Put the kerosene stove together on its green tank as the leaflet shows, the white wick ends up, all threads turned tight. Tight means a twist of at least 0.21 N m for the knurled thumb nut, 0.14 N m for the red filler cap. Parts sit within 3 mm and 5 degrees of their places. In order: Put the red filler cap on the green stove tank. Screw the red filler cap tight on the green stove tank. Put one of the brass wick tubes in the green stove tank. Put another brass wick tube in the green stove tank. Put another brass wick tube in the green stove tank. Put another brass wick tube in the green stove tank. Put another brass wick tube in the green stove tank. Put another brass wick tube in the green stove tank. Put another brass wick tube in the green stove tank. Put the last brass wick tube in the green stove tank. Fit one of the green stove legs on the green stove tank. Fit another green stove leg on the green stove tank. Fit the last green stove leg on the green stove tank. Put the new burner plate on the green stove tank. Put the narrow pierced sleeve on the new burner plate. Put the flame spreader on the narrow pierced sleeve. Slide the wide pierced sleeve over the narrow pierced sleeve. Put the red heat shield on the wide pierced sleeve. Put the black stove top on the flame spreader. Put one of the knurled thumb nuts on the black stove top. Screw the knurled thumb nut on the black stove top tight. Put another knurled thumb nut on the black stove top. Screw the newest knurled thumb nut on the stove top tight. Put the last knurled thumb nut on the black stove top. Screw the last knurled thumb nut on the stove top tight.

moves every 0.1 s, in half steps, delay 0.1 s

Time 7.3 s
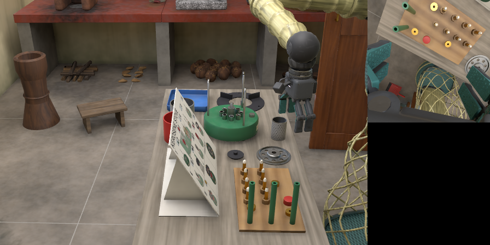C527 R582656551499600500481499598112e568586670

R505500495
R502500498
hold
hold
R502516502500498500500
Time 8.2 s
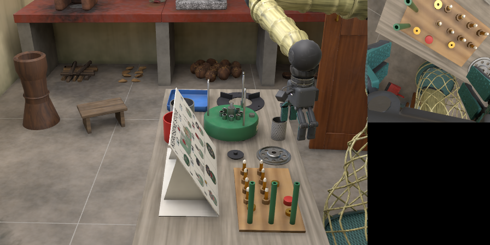C527 R583667550500600500477500597111e567593668

R507608503500488500463
R507608503500488500500e497568496
R508606503500488500500
R507600503500488500500
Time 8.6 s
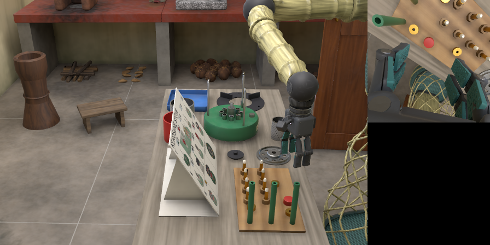C527 R584688551500600500469500595070e567604667

R507588503498490500500
R505568503498494500500
R502544502500496500500
R502528502500496502500
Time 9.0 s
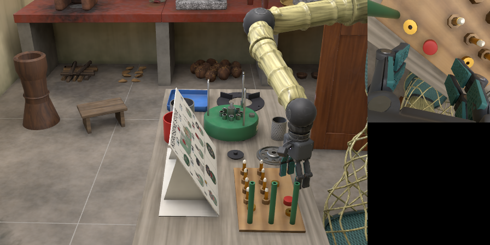C527 R586707551501600500462500593070e567615666

R502514500
hold
hold
R500500500
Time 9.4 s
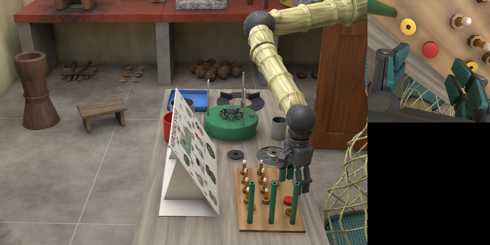C527 R586711551500600500460500592070e568617665

hold
R500502500500500500474
R500512500
R502526502
R502542502
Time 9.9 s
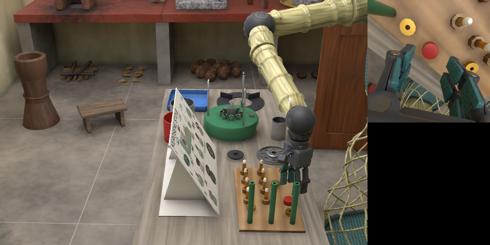C527 R586713551500600500460500592045e568617665

R502550500
R502544500
R500532500
R500522500
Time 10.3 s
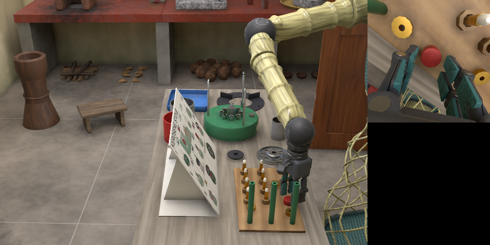C527 R586723551500600500460500592044e569623663

R500512500
R500504500
hold
R500498500500500500460
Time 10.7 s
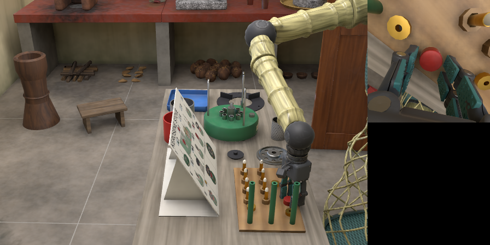C527 R586725552500600500460500592044e569625663

R500498500500500500460
R500500500500500500460
R500500500500500500490
R502500500500500500490
R502500500500500500490
hold
R500500500
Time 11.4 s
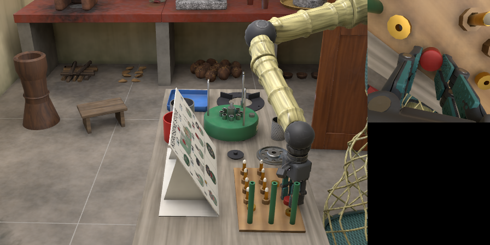C527 R586725552500600500460500592033e569625663

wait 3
R500484500
R500468500
R501458504e494478513
R504456514500498500500e492482517
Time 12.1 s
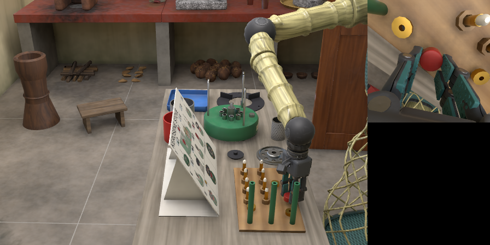C527 R586720552500600500460500592033e569622663

R504456540500492500500
R508460570500488498500
R509464590502486498500
R508468600502484500500
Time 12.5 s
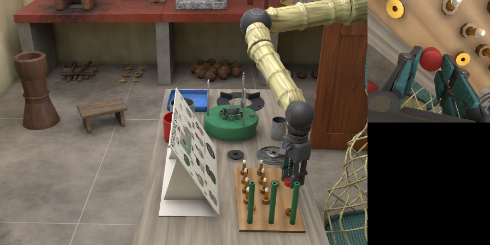C527 R587711563500600499454501589033e566616673

R506472602502482498500
R504474602502482498500e488474599
R502474603502484498500
R500476603502484500500
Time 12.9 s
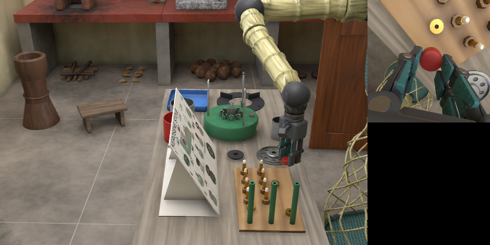C527 R588704588500600499442501581033e562607699

R496476604502482500500e502472599
R495478604502482498500e507478604
R493478604502482498500e511476607
R491480604502482500500e517476603
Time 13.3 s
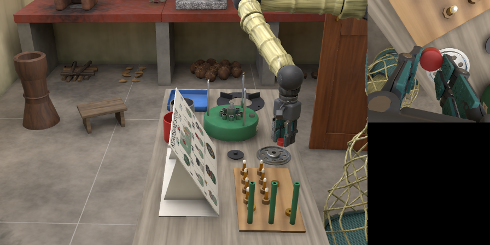C527 R587699610500600499432501573033e563602722

R488480603502482500500e521478608
R486482603502482498500e528482611
R483484605502482498500e534478610
R481484606502482500500e539482608
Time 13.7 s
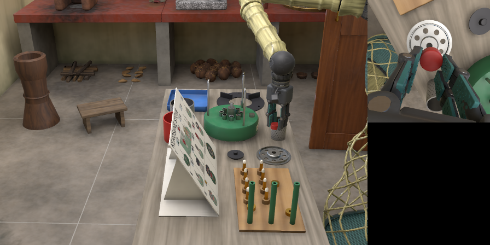C527 R584695630500600499423501564033e567598740

R478486602502484500500e543486607
R476490602502484500500e549488604
R474492601502482500500e552492598
R472500601502482500500e558502599
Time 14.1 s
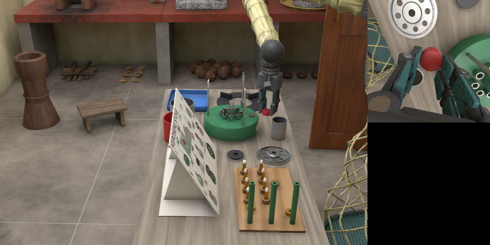C527 R579692656500600500415500552033e580595769

R468508602500482500500
R467516596500484500500
R471530583502486500500
R477544564502488500500
